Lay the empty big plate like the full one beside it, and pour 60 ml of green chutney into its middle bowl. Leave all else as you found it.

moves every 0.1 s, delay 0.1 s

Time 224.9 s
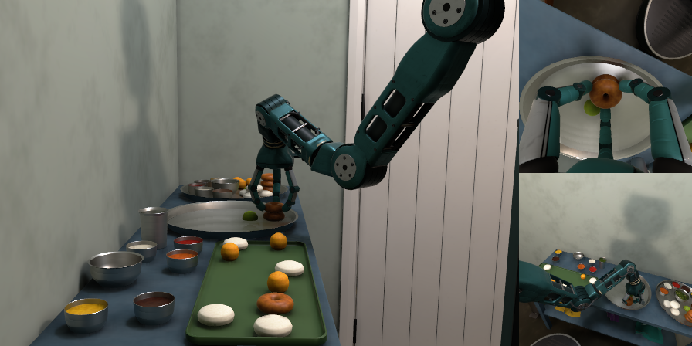C509 R510568576500600500486500401048t500469652i528516653m471517652e550535514

hold
hold
Rt500503500i496498499m504498499
R500499500t500501500i499500500m501500500
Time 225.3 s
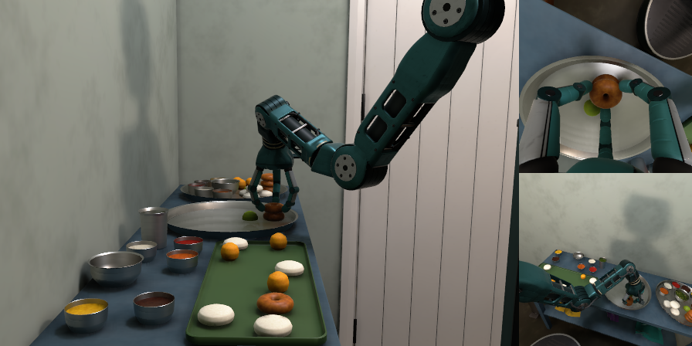C509 R510568576500600500486500401048t500469652i528516653m471517652e550535514

R500498500t500499500i501500500m499501500
Rt500498500i502501500m498501500
R499498500i502501500m498501500
R499497500t500497500i503502500m498501500
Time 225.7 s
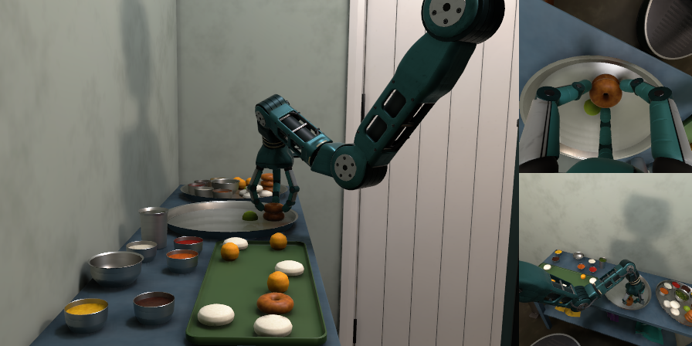C509 R510568576500600500486500401052t500467653i529517653m470518653e550535514

R500491500t500493500i506504500m495503500
R500485498t500493500
R500482489500498500500
R499483478499496500500
